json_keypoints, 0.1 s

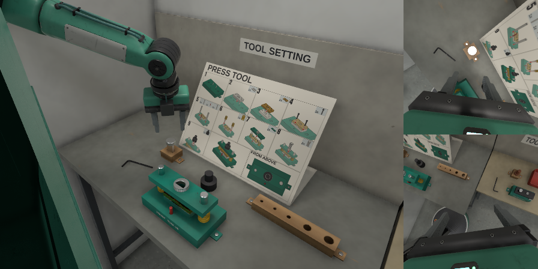R 453 -153 300, 29 31 -91, 73 -69 0, 110. L 426 464 164, 10 17 -98, 89 -46 2, 59. Base. Camera 150 -91 555, 47 68 -56, 82 -57 0
{"right": {"points": [417.6, -190.0, 408.4, 405.3, -108.8, 299.5, 499.8, -198.0, 299.8]}, "left": {"points": [413.7, 444.3, 282.0, 461.2, 446.2, 165.0, 391.4, 482.8, 163.8]}, "base": [0.0, 0.0, 0.000]}

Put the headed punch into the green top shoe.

{"right": {"points": [417.8, -190.3, 408.4, 405.5, -108.9, 299.5, 500.0, -198.1, 299.7]}, "left": {"points": [418.1, 473.5, 265.0, 472.2, 478.1, 151.4, 412.7, 525.1, 150.3]}, "base": [0.0, 0.1, 0.000]}
